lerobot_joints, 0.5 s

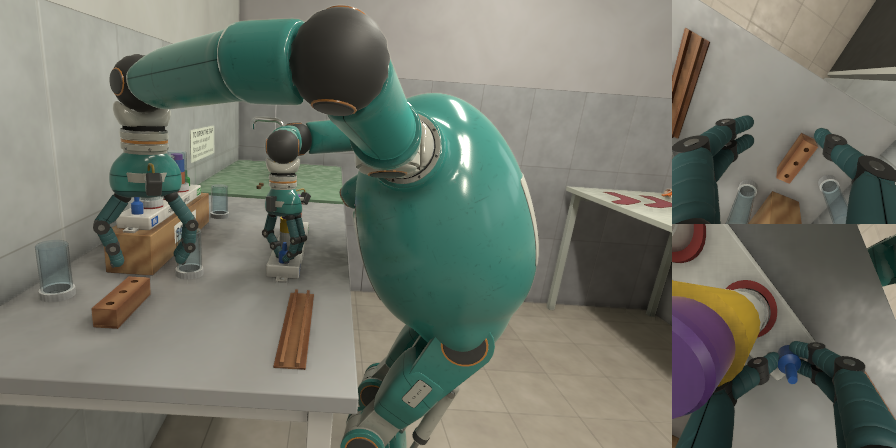R joints 101 17 -73 108 -96 89 131, 291 112 49, -6 5 -100, -94 34 7, 11, tips 0 -12 143, 12 14 146, -12 18 146. L joints 100 116 -82 117 -75 82 64, 362 461 154, 0 1 -100, 74 67 1, 66, tips 0 42 146, 12 -41 147, -12 -41 146. Torso joints 434. Base. Camera -35 958 386, 23 -93 -28, -96 -26 7
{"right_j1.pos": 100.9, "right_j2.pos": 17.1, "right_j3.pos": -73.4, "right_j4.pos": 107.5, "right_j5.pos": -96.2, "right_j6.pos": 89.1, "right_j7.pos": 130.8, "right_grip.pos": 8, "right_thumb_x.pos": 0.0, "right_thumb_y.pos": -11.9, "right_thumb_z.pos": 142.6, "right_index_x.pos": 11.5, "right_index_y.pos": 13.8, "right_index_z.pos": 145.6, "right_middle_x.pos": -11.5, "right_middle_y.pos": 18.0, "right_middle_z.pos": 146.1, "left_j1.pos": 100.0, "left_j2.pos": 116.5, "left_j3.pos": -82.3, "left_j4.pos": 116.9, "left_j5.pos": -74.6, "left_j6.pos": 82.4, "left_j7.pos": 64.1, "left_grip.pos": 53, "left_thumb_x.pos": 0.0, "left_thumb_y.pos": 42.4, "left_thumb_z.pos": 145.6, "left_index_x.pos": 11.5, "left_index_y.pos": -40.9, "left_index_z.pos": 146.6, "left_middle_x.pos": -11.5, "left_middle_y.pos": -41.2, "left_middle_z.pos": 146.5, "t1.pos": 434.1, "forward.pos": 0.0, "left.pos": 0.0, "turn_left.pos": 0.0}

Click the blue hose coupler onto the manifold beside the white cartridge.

{"right_j1.pos": 101.3, "right_j2.pos": 17.0, "right_j3.pos": -73.1, "right_j4.pos": 107.7, "right_j5.pos": -95.9, "right_j6.pos": 89.3, "right_j7.pos": 131.2, "right_grip.pos": 4, "right_thumb_x.pos": 0.0, "right_thumb_y.pos": -11.7, "right_thumb_z.pos": 142.8, "right_index_x.pos": 11.5, "right_index_y.pos": 13.3, "right_index_z.pos": 145.8, "right_middle_x.pos": -11.5, "right_middle_y.pos": 17.5, "right_middle_z.pos": 146.2, "left_j1.pos": 99.9, "left_j2.pos": 116.5, "left_j3.pos": -82.4, "left_j4.pos": 116.8, "left_j5.pos": -74.6, "left_j6.pos": 82.3, "left_j7.pos": 64.1, "left_grip.pos": 53, "left_thumb_x.pos": 0.0, "left_thumb_y.pos": 42.7, "left_thumb_z.pos": 145.6, "left_index_x.pos": 11.5, "left_index_y.pos": -41.0, "left_index_z.pos": 146.5, "left_middle_x.pos": -11.5, "left_middle_y.pos": -41.8, "left_middle_z.pos": 146.9, "t1.pos": 434.3, "forward.pos": 0.0, "left.pos": 0.0, "turn_left.pos": 0.0}
